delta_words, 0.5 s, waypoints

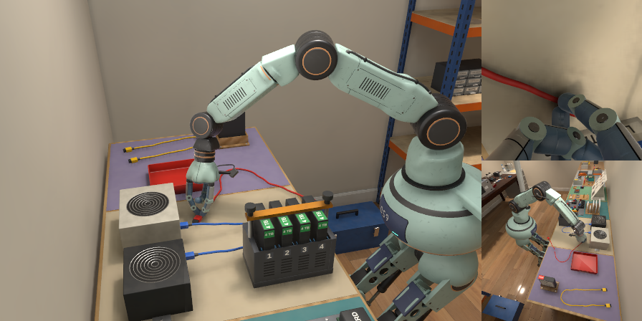R -128 735 1006, -10 95 -29, -30 -31 -90, 12, tips 0 28 102, 7 1 150, -6 2 148. Base. Camera 757, -1 49 87, 100 2 0

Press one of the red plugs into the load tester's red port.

R left 2 up 16 near 3 tipnear 4 cw 3 tipleft 1 close 2t500499498i488491494m505499498 B500500500
